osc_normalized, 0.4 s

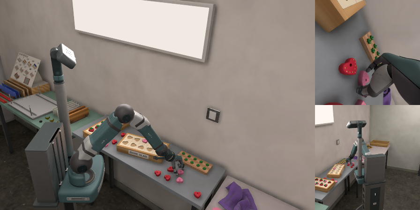R 620 183 19, 33 -28 -90, 66 75 1, 32, tips 15 14 124, 15 78 125, 6 44 71. Camera 366 -966 1081, 6 89 -46, 100 -4 6

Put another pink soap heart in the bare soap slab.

[0.015, -0.005, 0.008, 0.375, 0.284, -0.576, 0.32, 0.000, 0.000, 0.000, 0.000, 0.000, 0.000, 0.000, -0.002, 0.008]
